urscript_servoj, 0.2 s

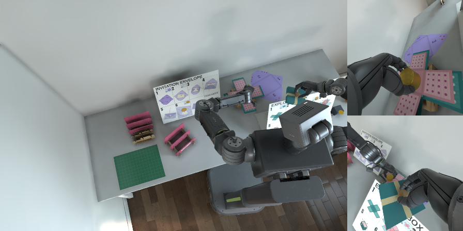R joints -5 93 -8 130 100 -36 13, 390 -239 345, -17 37 -91, 90 44 0, 16, tips 12 24 104, 20 51 105, 4 53 104, -8 36 47, -19 35 43. L joints 60 21 -98 88 23 -44 56, 512 -40 134, 11 -1 -99, -77 63 -9, 41, tips 11 -12 105, 20 -65 105, 4 -66 105, -8 -36 47, -18 -35 42. Torso joints 876. Base. Camera -131 428 1556, 36 2 -93, -9 -99 -5
servoj([-0.0880, 1.6262, -0.1444, 2.2640, 1.7426, -0.6319, 0.2306]) # right
rq_move(206) # right
set_thumb([0.012, 0.024, 0.104]) # right
set_index([0.020, 0.051, 0.105]) # right
set_middle([0.004, 0.053, 0.104]) # right
set_ring([-0.008, 0.036, 0.047]) # right
set_little([-0.019, 0.035, 0.043]) # right
servoj([1.0447, 0.3590, -1.7034, 1.5423, 0.3982, -0.7627, 0.9719]) # left
rq_move(124) # left
set_thumb([0.011, -0.012, 0.105]) # left
set_index([0.020, -0.065, 0.105]) # left
set_middle([0.004, -0.066, 0.105]) # left
set_ring([-0.008, -0.036, 0.047]) # left
set_little([-0.018, -0.035, 0.042]) # left
set_torso([0.876])
set_base([0.000, 0.000, 0.0000])

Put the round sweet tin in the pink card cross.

servoj([-0.0854, 1.6316, -0.1480, 2.2656, 1.7471, -0.6274, 0.2295]) # right
rq_move(255) # right
set_thumb([0.014, 0.044, 0.097]) # right
set_index([0.018, 0.042, 0.102]) # right
set_middle([0.004, 0.042, 0.100]) # right
set_little([-0.018, 0.035, 0.043]) # right
servoj([1.0594, 0.2875, -1.7070, 1.3418, 0.4664, -0.6632, 0.9135]) # left
rq_move(171) # left
set_thumb([0.016, -0.055, 0.088]) # left
set_index([0.018, -0.042, 0.099]) # left
set_middle([0.004, -0.042, 0.097]) # left
set_base([0.000, 0.000, -0.0001])
